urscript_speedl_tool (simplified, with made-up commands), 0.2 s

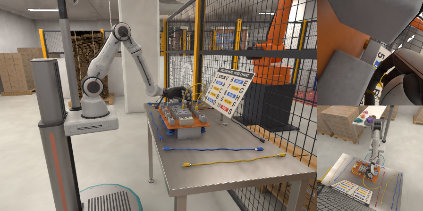R 230 352 1256, 83 27 -49, 51 2 86, 0, tips 24 54 154, 28 81 157, 9 64 89, -14 61 79, -31 60 72. Base. Camera 1368, 0 28 96, 100 1 0

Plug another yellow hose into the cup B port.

speedl(in_tool([0.019, 0.004, 0.003, 0.00, 0.00, 0.00]), a=5)
rq_move(255)
set_thumb([0.000, 0.000, 0.000])
set_index([0.000, 0.000, 0.000])
set_middle([0.000, 0.000, 0.000])
set_ring([0.000, 0.000, 0.000])
set_little([0.000, 0.000, 0.000])
set_base([0.000, 0.000, 0.00])
